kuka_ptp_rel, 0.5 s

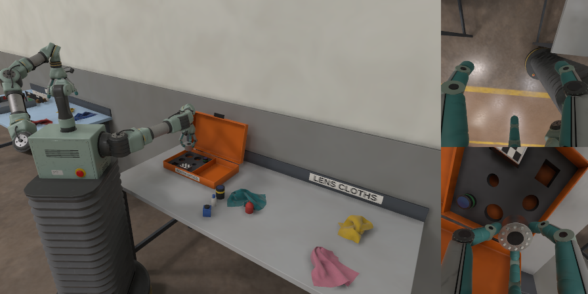R joints 96 48 -106 54 -110 100 100, 587 -476 123, -1 0 -100, 59 81 0, 51, tips 0 -33 146, 30 18 146, -28 17 146. L joints 142 29 -117 66 -104 140 -112, 493 251 494, 0 0 -100, 0 -100 0, 142, tips 0 82 147, 71 -41 147, -71 -41 147. Torso joints 368. Base. Camera -1206 -702 966, 90 1 -43, 1 -100 1

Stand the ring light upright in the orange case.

R: PTP_REL {A1 -4.27, A2 -3.21, A3 1.25, A4 -6.07, A5 1.33, A6 -2.99, A7 -1.35}
R: GRIP(36.1)
